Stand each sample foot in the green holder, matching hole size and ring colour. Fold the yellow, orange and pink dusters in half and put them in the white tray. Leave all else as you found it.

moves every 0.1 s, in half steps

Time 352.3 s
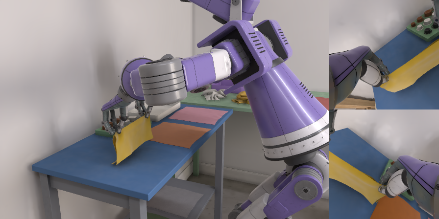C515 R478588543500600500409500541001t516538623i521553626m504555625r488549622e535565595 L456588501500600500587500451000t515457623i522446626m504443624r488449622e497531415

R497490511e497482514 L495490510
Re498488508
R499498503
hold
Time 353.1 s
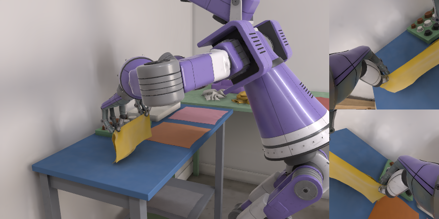C515 R477587544500600500409500541001t516538623i521553626m504555625r488549622e535562597 L456587502500600500587500451000t515457623i522446626m504443624r488449622e496531416

hold
hold
R500496507 L501496506
R502490515e502482520 L502490515
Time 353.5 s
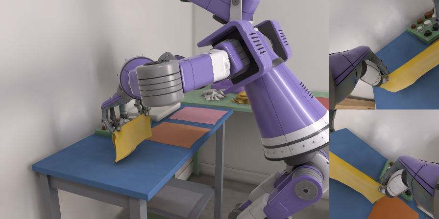C515 R477586545500600500409500541001t516538623i521553626m504555625r488549622e535562597 L456586503500600500587500451000t515457623i522446626m504443624r488449622e495532417

R503486524e504468530 L503486524
R503484528e506462536 L504484530
R504484535e509462539 L504484535
R506482536e514472536 L506482536
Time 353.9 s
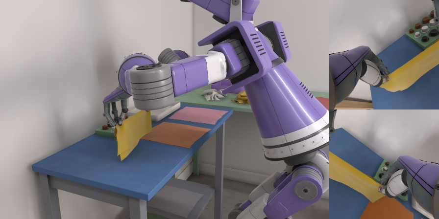C515 R478583552500600501409500541001t516538623i521553626m504555625r488549622e536555604 L457583509500600500587500451000t515457623i522446626m504443624r488449622e491534421

R506478536e516482530 L504478537
R504480535 L503480536
R504482535 L504482535
R503482533 L504484530
